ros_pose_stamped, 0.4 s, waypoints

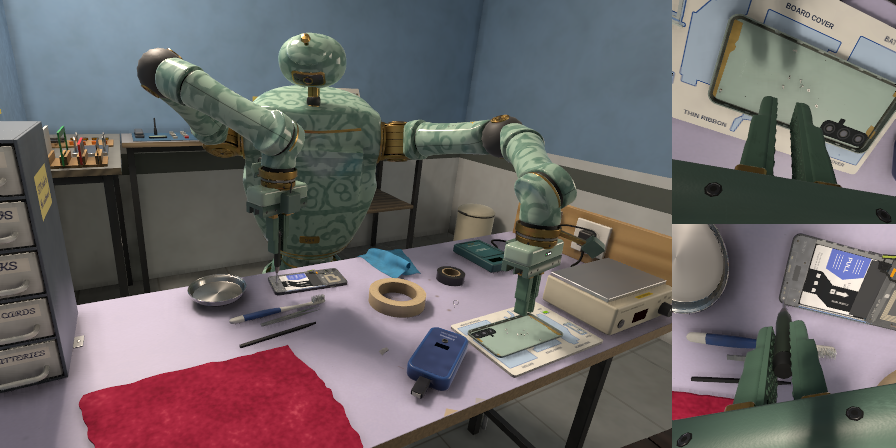R 549 -73 106, 1 -1 -100, -70 72 -1, 11. L 683 370 53, 7 2 -100, 53 -85 2, 12. Base. Camera 1282 -34 419, -94 9 -34, 8 100 5
right_pose: {position: {x: 0.5488, y: -0.0735, z: 0.1061}, orientation: {x: -0.375, y: 0.927, z: -0.006, w: 0.003}}
right_gripper: {position: 0.0111}
left_pose: {position: {x: 0.6833, y: 0.3698, z: 0.0534}, orientation: {x: 0.961, y: 0.274, z: 0.036, w: 0.001}}
left_gripper: {position: 0.0122}
base: {forward: 0.0000, left: 0.0000, turn_left: 0.000}

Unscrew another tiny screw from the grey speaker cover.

right_pose: {position: {x: 0.5488, y: -0.0733, z: 0.1057}, orientation: {x: 0.087, y: 0.996, z: -0.003, w: 0.006}}
right_gripper: {position: 0.0000}
left_pose: {position: {x: 0.6835, y: 0.3696, z: 0.0528}, orientation: {x: 0.961, y: 0.274, z: 0.036, w: 0.001}}
base: {forward: 0.0000, left: -0.0001, turn_left: 0.000}
